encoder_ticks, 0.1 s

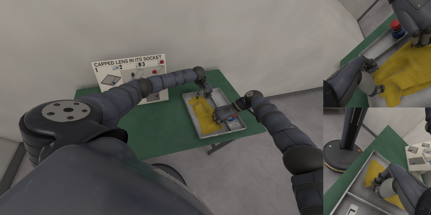R joints 66 8 -79 39 104 -88 -112, 550 -58 26, 0 0 -100, -73 68 0, 0, tips 17 36 123, 22 48 125, 4 43 123, -12 47 121, -27 49 109. L joints 56 20 -60 61 60 -58 -11, 658 100 44, -8 8 -99, -73 67 11, 51, tips 15 -14 124, 21 -80 125, 4 -80 125, -12 -80 121, -27 -80 109. Torso joints 738. Base. Head 36 56. Camera 108 41 637, 45 33 -83, 58 -81 0
2793,2145,1148,2491,3237,1045,777,0,17,36,123,22,48,125,4,43,123,-12,47,121,-27,49,109,2690,2275,1364,2739,2736,1390,1917,51,15,-14,124,21,-80,125,4,-80,125,-12,-80,121,-27,-80,109,738,0,0,2048,2454,2685

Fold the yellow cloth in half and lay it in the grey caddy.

2793,2144,1148,2489,3237,1045,777,0,20,67,108,18,28,115,5,37,120,-12,47,122,-27,49,109,2690,2274,1364,2738,2736,1391,1917,53,15,-14,124,21,-80,125,4,-81,125,-12,-81,121,-28,-84,109,738,0,0,2048,2454,2685
